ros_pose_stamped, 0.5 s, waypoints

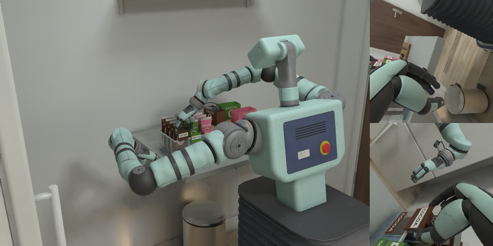R 461 203 140, 26 1 -96, -2 100 1, 29, tips 13 12 104, 13 69 106, 5 37 57. L 433 376 21, 32 -16 -93, 23 97 -8, 13, tips 12 -27 104, 21 -53 105, 5 -52 105. Base. Camera -855 918 701, 83 -45 -33, -49 -87 -2
right_pose: {position: {x: 0.4612, y: 0.2033, z: 0.1398}, orientation: {x: -0.009, y: 0.991, z: 0.006, w: 0.133}}
right_gripper: {position: 0.0285}
right_thumb: {thumb_x: 0.0134, thumb_y: 0.0116, thumb_z: 0.1044}
right_index: {index_x: 0.0127, index_y: 0.0687, index_z: 0.1056}
right_middle: {middle_x: 0.0052, middle_y: 0.0369, middle_z: 0.0573}
left_pose: {position: {x: 0.4331, y: 0.3759, z: 0.0207}, orientation: {x: 0.109, y: 0.977, z: -0.061, w: 0.173}}
left_gripper: {position: 0.0133}
left_thumb: {thumb_x: 0.0122, thumb_y: -0.0266, thumb_z: 0.1040}
left_index: {index_x: 0.0205, index_y: -0.0525, index_z: 0.1049}
left_middle: {middle_x: 0.0053, middle_y: -0.0525, middle_z: 0.1048}
base: {forward: 0.0000, left: 0.0000, turn_left: 0.000}

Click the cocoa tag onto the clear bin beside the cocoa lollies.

right_pose: {position: {x: 0.4655, y: 0.2032, z: 0.1191}, orientation: {x: -0.005, y: 0.992, z: 0.004, w: 0.130}}
right_gripper: {position: 0.0142}
right_thumb: {thumb_x: 0.0127, thumb_y: 0.0153, thumb_z: 0.1038}
right_index: {index_x: 0.0129, index_y: 0.0642, index_z: 0.1053}
right_middle: {middle_x: 0.0052, middle_y: 0.0369, middle_z: 0.0580}
left_pose: {position: {x: 0.4331, y: 0.3760, z: 0.0206}, orientation: {x: 0.109, y: 0.977, z: -0.062, w: 0.174}}
left_gripper: {position: 0.0139}
left_thumb: {thumb_x: 0.0122, thumb_y: -0.0265, thumb_z: 0.1040}
left_index: {index_x: 0.0205, index_y: -0.0526, index_z: 0.1049}
left_middle: {middle_x: 0.0053, middle_y: -0.0527, middle_z: 0.1049}
